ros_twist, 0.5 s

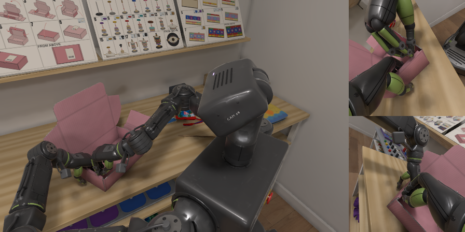R 450 112 840, 24 14 -96, 86 43 28, 0, tips 14 39 123, 21 49 125, 4 49 125, -12 51 122, -28 53 110. L 511 132 777, 0 -1 -100, 11 99 -1, 26, tips 15 -26 124, 21 -67 125, 4 -68 125, -12 -68 121, -28 -70 109. Base. Camera -79 387 1466, 49 -66 -57, -80 -61 2

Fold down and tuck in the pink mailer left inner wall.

right_twist: {linear: {x: 0.004, y: -0.040, z: 0.045}, angular: {x: -0.01, y: 0.00, z: 0.00}}
right_gripper: {position: 0.000}
right_thumb: {thumb_x: 0.000, thumb_y: 0.000, thumb_z: 0.000}
right_index: {index_x: 0.000, index_y: 0.000, index_z: 0.000}
right_middle: {middle_x: 0.000, middle_y: 0.000, middle_z: 0.000}
right_ring: {ring_x: 0.000, ring_y: 0.000, ring_z: 0.000}
right_little: {little_x: 0.000, little_y: 0.000, little_z: 0.000}
left_twist: {linear: {x: 0.001, y: 0.001, z: -0.001}, angular: {x: 0.00, y: 0.00, z: 0.00}}
left_gripper: {position: 0.026}
left_thumb: {thumb_x: 0.000, thumb_y: 0.000, thumb_z: 0.000}
left_index: {index_x: 0.000, index_y: 0.000, index_z: 0.000}
left_middle: {middle_x: 0.000, middle_y: 0.000, middle_z: 0.000}
left_ring: {ring_x: 0.000, ring_y: 0.000, ring_z: 0.000}
left_little: {little_x: 0.000, little_y: 0.000, little_z: 0.000}
cmd_vel: {linear: {x: 0.000, y: 0.000}, angular: {z: 0.000}}
